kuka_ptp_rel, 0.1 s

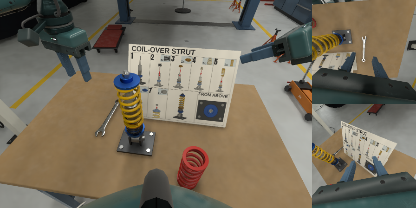R joints 47 62 -16 119 -95 78 4, 480 -247 331, 60 49 -63, 64 -77 0, 50. L joints 106 45 -90 94 -78 100 -154, 476 220 275, -1 0 -100, 42 91 0, 50. Torso joints 309. Base. Head 0 45. Camera 111 0 520, 71 0 -71, 0 -100 0

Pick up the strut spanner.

L: PTP_REL {A1 -2.35, A2 0.28, A3 -0.75, A4 0.53, A5 -1.71, A6 -2.43, A7 0.77}
